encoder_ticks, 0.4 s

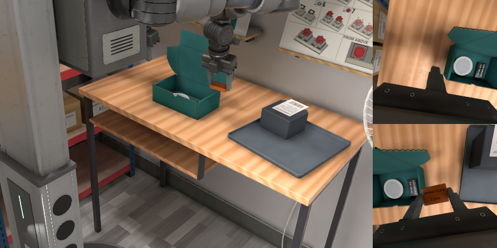R joints 87 20 -112 101 -64 -20 -19, 533 -142 945, 24 3 -97, 13 -99 0, 59. L joints 89 25 -115 107 -64 -22 -9, 521 187 952, 26 0 -97, 2 -100 0, 0. Torso joints 860. Base. Camera -614 -888 1584, 68 52 -51, 63 -77 5
3036,2279,777,3196,1324,1817,1832,59,3066,2337,741,3269,1325,1793,1942,0,860,0,0,2048

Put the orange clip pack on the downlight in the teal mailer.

3015,2086,803,3060,1270,1836,1980,55,3064,2336,740,3267,1326,1792,1941,0,861,0,0,2048
